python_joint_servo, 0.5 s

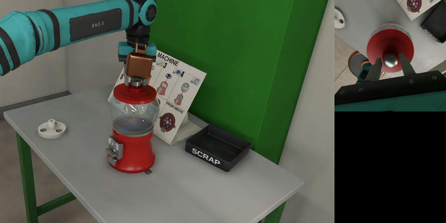R joints -24 -3 93 0 90 134, 578 226 301, 1 0 -100, 94 -35 1, 46. Camera 101 -700 776, 48 73 -48, 86 -50 9
arm.servo_j([-0.414, -0.055, 1.616, -0.003, 1.571, 2.338])
arm.gripper.move(0.046)

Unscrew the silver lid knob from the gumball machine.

arm.servo_j([-0.413, -0.052, 1.613, 0.000, 1.579, 2.827])
